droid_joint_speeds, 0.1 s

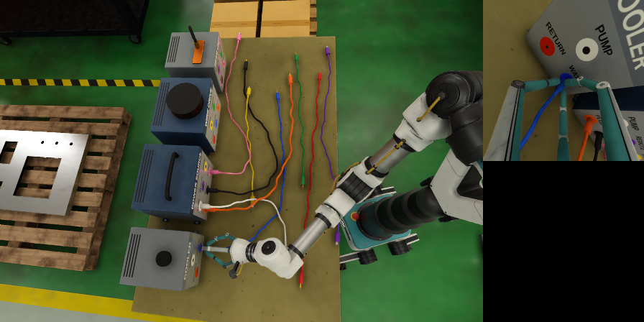R joints 27 -10 -28 68 -44 -61 121, 779 -71 53, 80 -29 -53, -5 -91 42, 14, tips 0 -15 198, 8 4 197, -15 8 199. Torso joints 409. Base. Camera 541 17 1089, 2 -34 -94, -96 27 -12

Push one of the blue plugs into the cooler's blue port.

[0.00, 0.00, 0.00, 0.00, 0.00, 0.00, 0.00, 0.89, 0.000, 0.000, 0.000, 0.023, 0.016, 0.005, 0.000, 0.000, 0.000, 0.000, 0.000, 0.000, 0.00]
